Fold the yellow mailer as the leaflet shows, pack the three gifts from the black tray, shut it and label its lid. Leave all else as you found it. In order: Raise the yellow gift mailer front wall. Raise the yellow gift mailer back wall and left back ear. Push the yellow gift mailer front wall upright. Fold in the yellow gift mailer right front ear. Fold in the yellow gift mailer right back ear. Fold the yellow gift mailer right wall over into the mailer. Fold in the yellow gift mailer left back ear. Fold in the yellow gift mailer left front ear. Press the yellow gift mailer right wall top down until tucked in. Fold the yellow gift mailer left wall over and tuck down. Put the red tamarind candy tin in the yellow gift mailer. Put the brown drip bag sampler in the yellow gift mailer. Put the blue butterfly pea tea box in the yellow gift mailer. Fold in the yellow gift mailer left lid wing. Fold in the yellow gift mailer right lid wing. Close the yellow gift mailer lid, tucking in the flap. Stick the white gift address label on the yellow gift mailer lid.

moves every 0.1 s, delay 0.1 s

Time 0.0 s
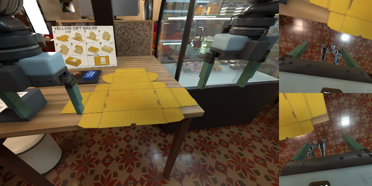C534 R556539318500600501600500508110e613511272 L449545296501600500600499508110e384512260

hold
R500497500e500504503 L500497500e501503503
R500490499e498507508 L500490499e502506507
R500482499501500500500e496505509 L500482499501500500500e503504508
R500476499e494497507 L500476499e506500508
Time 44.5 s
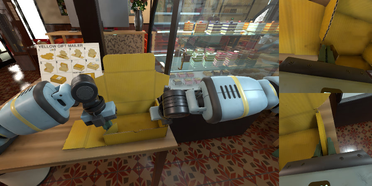C534 R521595342495583556599496514014e596530292 L469596322522597504597477513003e395559277

R503521500
R503522500
hold
hold
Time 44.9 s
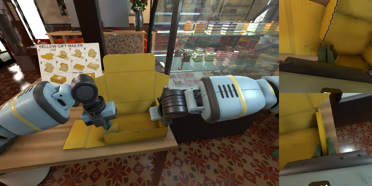C534 R521596342496584555599495515014e595530292 L469596322522597504597477513003e395559277

hold
hold
hold
hold
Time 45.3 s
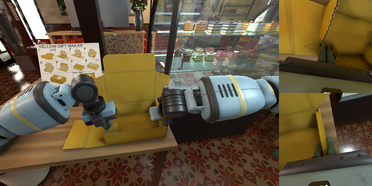C534 R521596342496584554599495515014e595530292 L469596322522597504597477513003e395559277

R503520502
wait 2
R503521502
R503522502
R503523502
R503524502
R500502502500500500500
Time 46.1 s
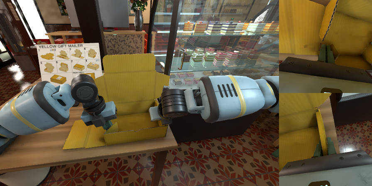C534 R521596342496584554599495515014e595530292 L469596322522597504597477513003e395559277

hold
hold
hold
R500502500
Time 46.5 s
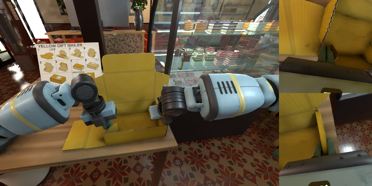C534 R521596342496585552599495515014e595530292 L469596322522597504597477513003e395559277

R500503500502500501486 L498499501500500499500
R500503500503499503500 L480487501501500492500
R500503499504499505500 L459472501502499484500
R501504500504500503500 L447464502503499479500
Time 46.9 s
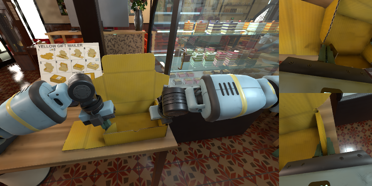C534 R520595342493584553599498516009e596531291 L466593322527596504595473513003e391559275

L446463502503499478500
L445465501502499478500
L443471500502499479500e467499458
R502505501502500505500 L441488497503499480500
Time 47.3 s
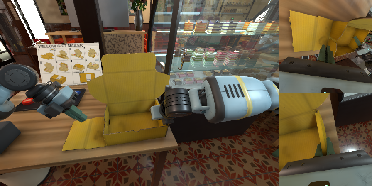C534 R520595342491583554599500516009e598531291 L443577322555583509582444513003e373560258

R503505501501500510500 L442507493502500483500
R503505501501500513500 L459531494501500488500
R503504501500499513500e519508490 L482548498501500493500
R502505501501499509500e513507493 L508541502
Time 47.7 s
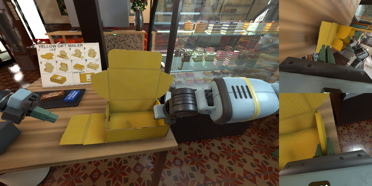C534 R521595342482583553598512515009e603534289 L420579321574566512565425511003e363563241

L525520504500500499500
L532506505
L528502505
R500505500503500495500 L520496504
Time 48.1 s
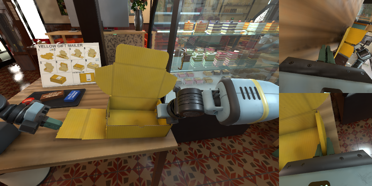C534 R522595342475582552597519516009e606535287 L427590321576564513563423511003e364568241

R499505500504500490500 L513489503
R498505500504499487500 L519474504e505490514
R498506500504499488500 L530462506e509486522
R499505500504500492500 L537462506
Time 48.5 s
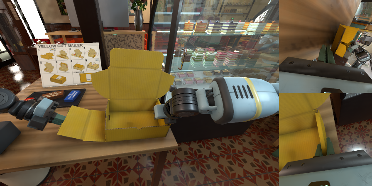C534 R521595342485583554598508516009e602532289 L435585323576564513563423511003e367567246

L538472506
L539481507500500500500
L542486508500500500540
L544494508500500500540
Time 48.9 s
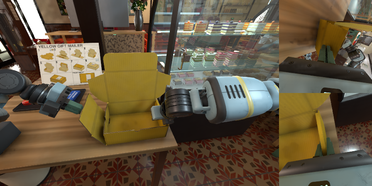C534 R521595342490583555599501516009e598531291 L451572326576564512563423511003e373564257

L542502508500500500540
L529514505500500503540
L514525503499500507540e508500508
L508527502498500513532
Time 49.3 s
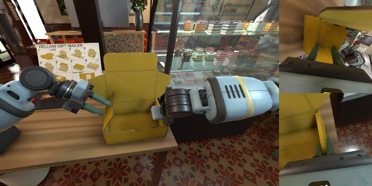C534 R521595342490583555599501515009e598531290 L468573328574566512565425511049e382565266

R499505501 L509524502497500518500
R499505501503499501500 L508522501496500522500
L504522501496500523500
L500522502501499524500
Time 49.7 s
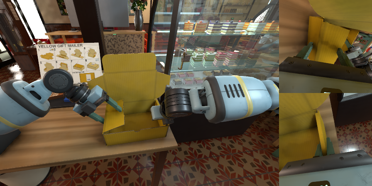C534 R521595342492584554599500516009e598531291 L471582329556582510581443513081e388560272

L496520503507499525484
L493516504514497526500
L492511505518496525479
L492507505517497523500
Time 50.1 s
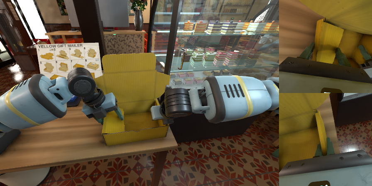C534 R521595342491584554599500516009e598531291 L470590330523595519596475512065e395554278

L493505503513497522490e515485509
L494504502510497522500
L494502502509498521490
L493502502507499514489
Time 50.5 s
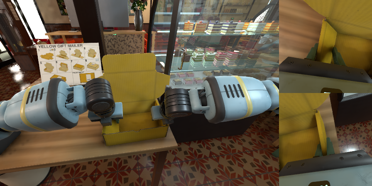C534 R521595342491584554599500516009e598531291 L467593331490591540599505514046e401549282

L495503500505500507490
L494503500504500503490
L494504500504500502490
L494504501504500503490
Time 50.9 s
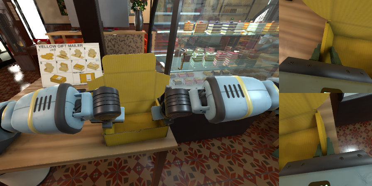C534 R521595342491583554599500516009e598531291 L465592331479585548598516515029e402547282

L495505501504500503490
L497505502503499502490
L499505501501499500491
L501505501501499496492
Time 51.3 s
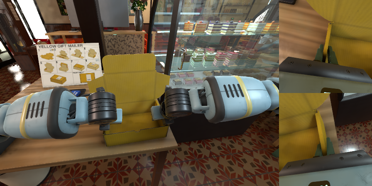C534 R521595342491584554599500516009e598531291 L463592331479582553598515515015e400548281

L501505501501499493493
L502505501501499493494
L502505501501499495495
L501504501500499498495
